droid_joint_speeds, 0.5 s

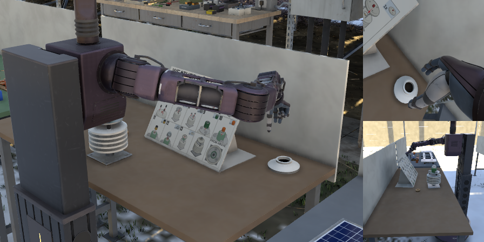R joints 71 63 -78 94 68 -49 21, 565 -280 174, 3 1 -100, 97 25 3, 67, tips 12 0 105, 20 79 105, 5 79 105, -9 34 56, -18 33 50. Torso joints 759. Base. Camera -744 -1151 791, 66 66 -36, 70 -71 -1

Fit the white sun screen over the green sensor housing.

[-0.24, -0.47, 0.00, -0.93, 0.25, 0.40, -0.61, 0.16, 0.000, 0.000, 0.000, 0.000, 0.000, 0.000, 0.000, 0.000, 0.000, 0.000, 0.000, 0.000, 0.000, 0.000, 0.000, 0.000, 0.000, -0.001, 0.000]
